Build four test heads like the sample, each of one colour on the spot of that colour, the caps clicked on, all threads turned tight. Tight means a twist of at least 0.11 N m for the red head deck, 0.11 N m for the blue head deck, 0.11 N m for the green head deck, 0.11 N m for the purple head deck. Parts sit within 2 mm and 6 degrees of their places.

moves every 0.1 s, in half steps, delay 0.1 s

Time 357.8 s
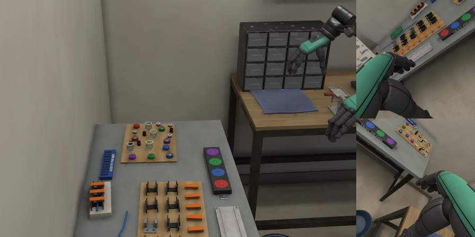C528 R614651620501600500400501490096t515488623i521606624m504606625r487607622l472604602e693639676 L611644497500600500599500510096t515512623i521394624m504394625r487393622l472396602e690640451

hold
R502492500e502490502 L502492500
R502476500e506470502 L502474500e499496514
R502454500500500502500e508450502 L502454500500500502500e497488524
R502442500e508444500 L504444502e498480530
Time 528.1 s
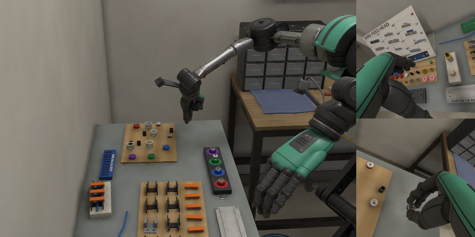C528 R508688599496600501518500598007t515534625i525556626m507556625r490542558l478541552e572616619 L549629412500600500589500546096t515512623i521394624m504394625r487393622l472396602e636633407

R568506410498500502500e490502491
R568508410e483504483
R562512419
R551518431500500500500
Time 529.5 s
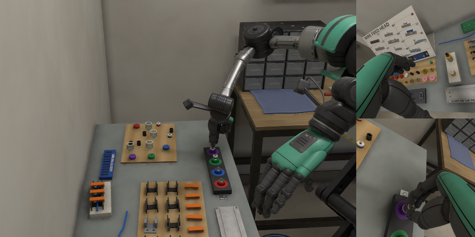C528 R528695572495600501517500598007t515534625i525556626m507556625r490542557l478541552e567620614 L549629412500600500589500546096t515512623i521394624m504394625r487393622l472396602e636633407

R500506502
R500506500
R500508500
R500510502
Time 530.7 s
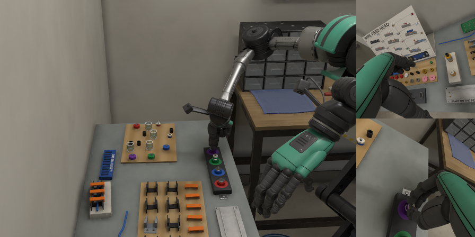C528 R528698572495600502517499598007t515535624i525556626m506556625r489542558l478541552e566621613 L549629412500600500589500546096t515512623i521394624m504394625r487393622l472396602e636633407

Rt500499500i500501500m500501500
R500498500t500499500i500502500m500502500
R502494500t500498500i500502500m500503500
R502490500t500497500i500503500m500503500
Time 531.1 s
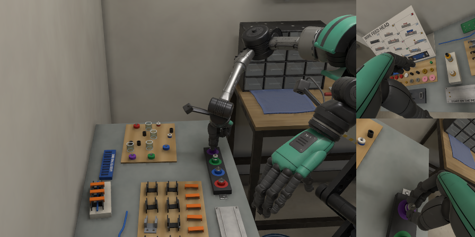C528 R528698572495600502517499599010t515533624i525558626m506558625r489542558l478541552e566621613 L549629412500600500589500546096t515512623i521394624m504394625r487393622l472396602e636633407

R500478500t500496500i499506499m500505500r500500502l500499502
R496464504t500499500r500501504l500499504
R475458521502486500500i499503500r500498506l500499503
R452464538502468498500
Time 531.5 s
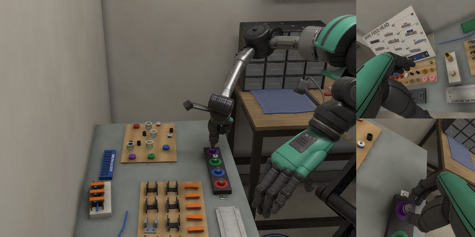C528 R528694572495600502517499599019t515529624i524563625m506563625r490542560l478540554e567620614 L549629412500600500589500546096t515512623i521394624m504394625r487393622l472396602e636633407

R431476558502454496500r500500502l501500502
R419486566502450496500r500500502l501501503
R411494571502448498500l501500502
R411500571502446498500l500500502
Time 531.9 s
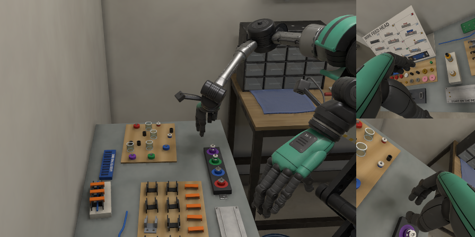C528 R516689582497600501490499599019t515530624i523564626m506564625r490541564l478540557e571616619 L549629412500600500589500546096t515512623i521394624m504394625r487393622l472396602e636633407

R412506573500446498500r500499501
R413512570500446498500l500499501
R427522560500452498500
R444530545500462500500
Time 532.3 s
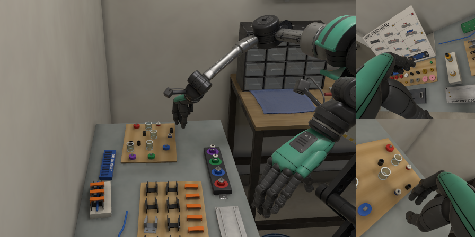C528 R499690596499600500455499589019t515530624i523564626m506564625r490540566l478539559e575614622 L549629412500600500589500546096t515512623i521394624m504394625r487393622l472396602e636633407

R465532526500472500500l501500500
R483528513500482500500
R496518504
R500506500500496502500
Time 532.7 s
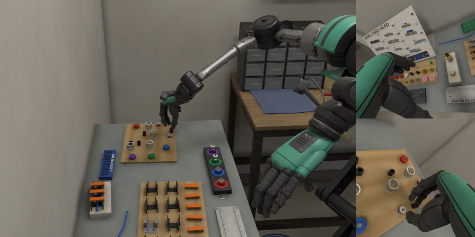C528 R490696603501600500437500578019t515530624i523564626m506564625r490540566l479539560e575615622 L549629412500600500589500546096t515512623i521394624m504394625r487393622l472396602e636633407

hold
hold
hold
R502514500
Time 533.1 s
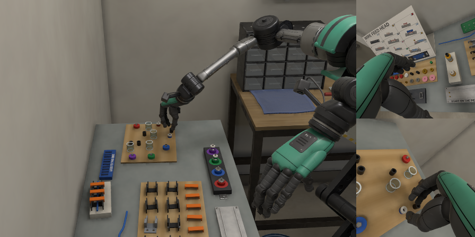C528 R490697603500600500435500576019t515530624i523564626m506564625r490540566l479539559e576615623 L549629412500600500589500546096t515512623i521394624m504394625r487393622l472396602e636633407

R502528500
R502536500
R500532500
R500526498
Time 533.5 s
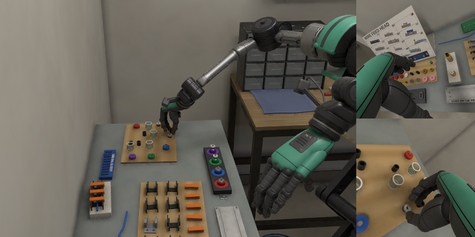C528 R491702603500600500436500576019t515530624i523564626m506564625r490540566l479539559e575616622 L549629412500600500589500546096t515512623i521394624m504394625r487393622l472396602e636633407

R502518500
R500508500
hold
hold
